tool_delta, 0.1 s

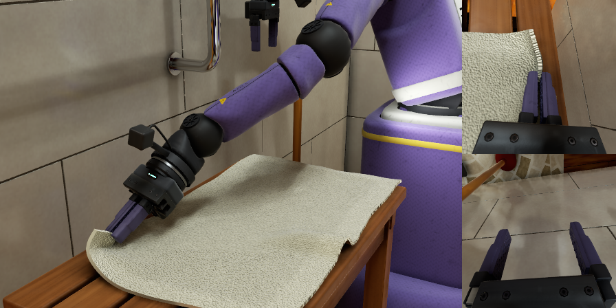R 71 164 1226, 0 100 0, -52 0 -85, 68. L -155 330 658, -60 55 -57, -74 -13 66, 3. Camera 808, -1 32 95, 100 2 0

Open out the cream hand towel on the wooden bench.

L500500499500500500502
